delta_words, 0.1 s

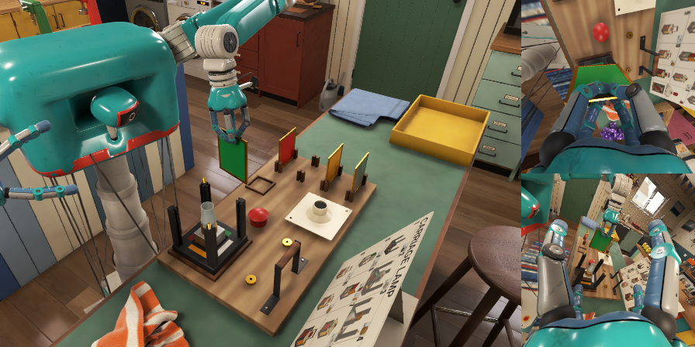R -339 355 499, 71 7 70, 66 26 -70, 126, tips 0 -73 123, 72 0 123, 0 72 123, -72 0 123. L -56 453 742, 14 98 -14, 99 -14 2, 3, tips 0 7 122, 7 0 123, 0 -9 122, -9 0 122. Camera 1628, 1 60 80, 100 -2 0

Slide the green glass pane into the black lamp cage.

R right 0 L left 22 up 4 near 24 ccw 8 close 3t500486491i477500483m500521485r521500486
